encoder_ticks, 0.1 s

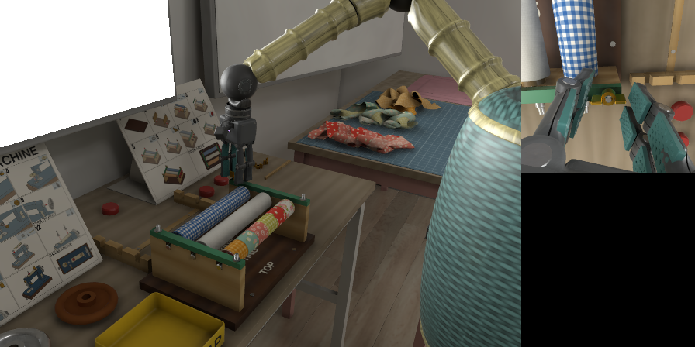R joints 129 21 48 106 -57 -60 -16, 700 -24 894, 0 0 -100, 98 -22 0, 42. Torso joints 502. Base. Camera 19 851 1394, 52 -75 -41, -81 -58 4
3520,2290,2594,3249,1402,1361,1865,42,502,0,0,2048

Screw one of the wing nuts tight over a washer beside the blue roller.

3486,2316,2641,3247,1361,1323,1582,42,502,0,0,2048
